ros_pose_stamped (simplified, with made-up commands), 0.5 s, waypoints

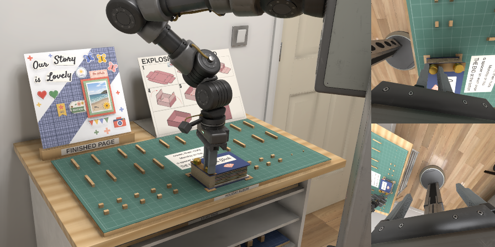R 305 -86 1318, 0 0 -100, 0 -100 0, 110. L 172 418 916, 0 0 -100, 82 57 0, 21. Base. Camera -842 189 1448, 89 27 -37, 30 -95 3
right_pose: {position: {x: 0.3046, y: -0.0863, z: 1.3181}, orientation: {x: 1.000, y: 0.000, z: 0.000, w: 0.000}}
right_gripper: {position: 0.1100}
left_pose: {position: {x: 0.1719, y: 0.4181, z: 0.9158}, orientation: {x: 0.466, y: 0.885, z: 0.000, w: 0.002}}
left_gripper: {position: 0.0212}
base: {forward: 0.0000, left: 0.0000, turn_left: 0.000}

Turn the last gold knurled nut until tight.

right_pose: {position: {x: 0.3043, y: -0.0865, z: 1.3180}, orientation: {x: 1.000, y: 0.000, z: 0.000, w: 0.000}}
left_pose: {position: {x: 0.1711, y: 0.4179, z: 0.9158}, orientation: {x: 0.871, y: 0.490, z: 0.000, w: 0.002}}
left_gripper: {position: 0.0121}
base: {forward: -0.0002, left: 0.0000, turn_left: 0.000}
